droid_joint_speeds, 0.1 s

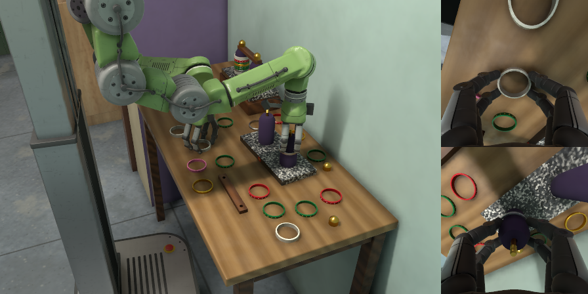R joints -8 -3 51 57 131 132 70, 519 -137 892, -1 0 -100, 36 93 0, 37, tips 19 -26 145, 18 27 146, -18 24 145, -18 -26 146. L joints -39 -37 43 92 138 121 37, 285 35 815, 0 0 -100, 76 65 0, 45, tips 18 30 146, 18 -31 147, -18 -31 147, -18 31 146. Torso joints 771. Base. Camera 108 -1111 1617, 17 80 -58, 98 -22 -2

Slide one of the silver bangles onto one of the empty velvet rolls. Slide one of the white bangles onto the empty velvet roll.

[0.00, 0.12, -0.34, -0.02, 0.25, -0.39, 0.25, 0.83, 0.000, 0.000, 0.000, 0.000, 0.000, 0.000, 0.000, 0.000, 0.000, 0.000, 0.000, 0.000, 0.01, 0.01, 0.00, -0.01, 0.00, 0.00, -0.01, 0.77, 0.000, 0.000, 0.000, 0.000, 0.013, -0.012, 0.000, 0.012, -0.012, 0.000, -0.013, -0.013, -0.001, 0.000, 0.000, 0.00]
